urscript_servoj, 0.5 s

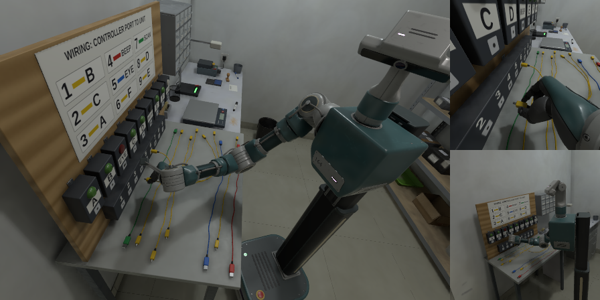R joints 33 13 -25 79 -27 -106 134, 624 -270 872, 52 -24 -82, -41 -91 0, 1, tips 15 36 124, 16 59 125, 6 45 63, -10 43 56, -22 42 51. Torso joints 731. Base. Camera 610 337 1562, -32 -69 -65, -94 30 15
servoj([0.5802, 0.2208, -0.4348, 1.3741, -0.4680, -1.8560, 2.3336])
rq_move(251)
set_thumb([0.015, 0.036, 0.124])
set_index([0.016, 0.059, 0.125])
set_middle([0.006, 0.045, 0.063])
set_ring([-0.010, 0.043, 0.056])
set_little([-0.022, 0.042, 0.051])
set_torso([0.731])
set_base([0.000, 0.000, 0.0000])

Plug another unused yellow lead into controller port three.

servoj([0.6249, 0.2060, -0.4238, 1.2676, -0.4651, -1.7967, 2.3485])
rq_move(255)
set_thumb([0.017, 0.050, 0.119])
set_index([0.018, 0.046, 0.120])
set_ring([-0.010, 0.043, 0.055])
set_little([-0.022, 0.041, 0.052])
set_base([0.000, 0.000, 0.0004])
